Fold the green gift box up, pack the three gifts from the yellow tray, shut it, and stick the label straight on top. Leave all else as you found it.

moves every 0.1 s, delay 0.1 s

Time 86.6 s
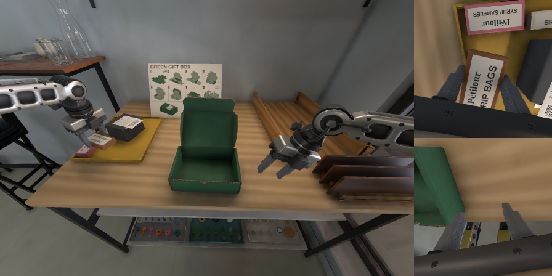C540 R551592315465594502594535495060e623533266 L393588350484598507536499593055e390521276 E500540

L546491482499516500500e498490494
L548498480500518500500e499492496
L549500478500517500500e501496500
L550500478499516499500e503497503
L551500477499516499500e506495506
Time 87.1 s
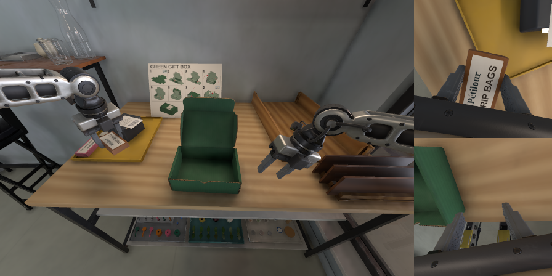C540 R551592315465594502594535495060e623533266 L418582340486598511561500579055e388516273 E500540

L551500478500516500500e510494510
L551500479500515500500e513494513
L551500480499515499500e517493516
L552500482499516499500e522493519
L553500485500516500500e525494521
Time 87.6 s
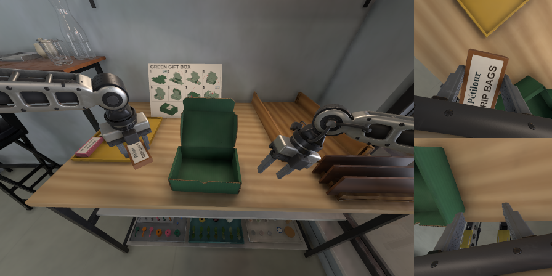C540 R551592315466594502594535495060e623533266 L446583328490598514582500557055e394513279 E500540

L554500488500517500500e531495523
L554500493500517499500e534496523
L554500499499516499500e539498523
L554500506500516500500e543499522
L554500510500516500500e544503520
